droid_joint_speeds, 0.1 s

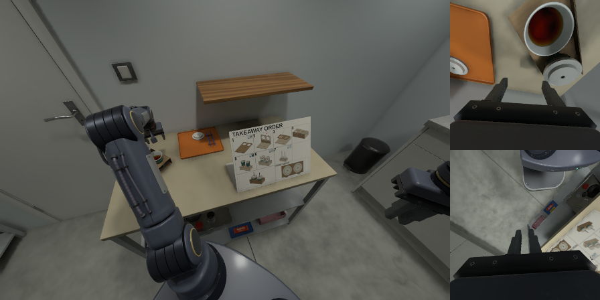R joints -10 -1 6 92 -19 95 16, 356 -233 318, 0 0 -100, 0 100 0, 14. L joints 44 25 -9 73 -11 43 6, 405 688 118, 24 31 -92, -81 58 -1, 73. Torso joints 427. Base. Camera 43 41 664, 62 35 -70, 49 -87 0

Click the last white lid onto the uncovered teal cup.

[0.00, -0.01, 0.00, 0.01, 0.00, 0.00, 0.00, 0.87, -0.20, 0.18, 0.15, -0.05, -0.08, -0.18, -0.19, 0.33, 0.000, 0.000, 0.000, 0.00]
